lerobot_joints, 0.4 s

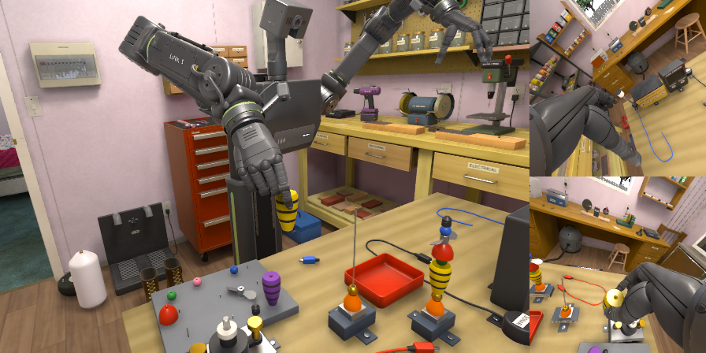R joints -12 126 -3 98 104 -32 61, 541 -459 246, 20 28 -94, 81 -59 0, 16, tips 13 19 104, 12 58 105, 5 37 53, -8 35 48, -18 34 44. L joints 149 27 -125 85 113 -69 47, 553 133 426, 0 0 -100, -100 0 0, 81, tips 13 10 103, 18 -89 104, 3 -90 105, -11 -90 102, -24 -88 86. Torso joints 699. Base. Camera 852 -763 419, -72 62 -31, 66 75 -5
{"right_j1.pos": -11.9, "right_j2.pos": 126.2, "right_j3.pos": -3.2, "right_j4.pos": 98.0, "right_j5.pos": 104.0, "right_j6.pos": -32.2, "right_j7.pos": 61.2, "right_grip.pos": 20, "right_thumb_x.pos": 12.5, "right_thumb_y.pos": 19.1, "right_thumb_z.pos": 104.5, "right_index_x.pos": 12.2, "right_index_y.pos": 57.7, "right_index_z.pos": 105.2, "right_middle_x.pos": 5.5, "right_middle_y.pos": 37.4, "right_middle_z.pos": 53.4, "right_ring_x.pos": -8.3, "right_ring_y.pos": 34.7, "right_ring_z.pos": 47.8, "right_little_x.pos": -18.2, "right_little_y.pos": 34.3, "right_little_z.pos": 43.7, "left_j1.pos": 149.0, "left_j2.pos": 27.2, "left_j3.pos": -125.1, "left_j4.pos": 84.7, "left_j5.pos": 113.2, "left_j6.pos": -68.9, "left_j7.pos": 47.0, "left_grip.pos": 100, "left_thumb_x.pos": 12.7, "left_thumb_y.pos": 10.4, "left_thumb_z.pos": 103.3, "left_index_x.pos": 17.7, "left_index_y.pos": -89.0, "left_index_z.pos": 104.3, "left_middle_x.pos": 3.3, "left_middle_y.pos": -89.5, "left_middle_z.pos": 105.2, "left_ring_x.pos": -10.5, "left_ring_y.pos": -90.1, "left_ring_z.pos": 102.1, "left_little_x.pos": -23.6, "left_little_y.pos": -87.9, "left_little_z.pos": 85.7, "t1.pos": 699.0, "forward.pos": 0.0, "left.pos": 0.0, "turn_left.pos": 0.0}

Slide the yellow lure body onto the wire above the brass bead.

{"right_j1.pos": -22.4, "right_j2.pos": 134.3, "right_j3.pos": 11.0, "right_j4.pos": 91.5, "right_j5.pos": 112.2, "right_j6.pos": -35.6, "right_j7.pos": 60.3, "right_grip.pos": 1, "right_thumb_x.pos": 13.6, "right_thumb_y.pos": 32.2, "right_thumb_z.pos": 101.6, "right_index_x.pos": 14.8, "right_index_y.pos": 46.4, "right_index_z.pos": 102.8, "right_middle_x.pos": 5.5, "right_middle_y.pos": 38.4, "right_middle_z.pos": 52.4, "right_ring_x.pos": -8.3, "right_ring_y.pos": 34.8, "right_ring_z.pos": 47.5, "right_little_x.pos": -18.2, "right_little_y.pos": 35.3, "right_little_z.pos": 42.7, "left_j1.pos": 149.0, "left_j2.pos": 27.3, "left_j3.pos": -125.1, "left_j4.pos": 84.7, "left_j5.pos": 113.2, "left_j6.pos": -68.9, "left_j7.pos": 47.0, "left_grip.pos": 100, "left_thumb_x.pos": 12.7, "left_thumb_y.pos": 10.4, "left_thumb_z.pos": 103.3, "left_index_x.pos": 17.7, "left_index_y.pos": -89.0, "left_index_z.pos": 104.3, "left_middle_x.pos": 3.3, "left_middle_y.pos": -89.5, "left_middle_z.pos": 105.2, "left_ring_x.pos": -10.5, "left_ring_y.pos": -90.1, "left_ring_z.pos": 102.1, "left_little_x.pos": -23.6, "left_little_y.pos": -87.9, "left_little_z.pos": 85.7, "t1.pos": 699.0, "forward.pos": -0.1, "left.pos": -0.1, "turn_left.pos": 0.0}
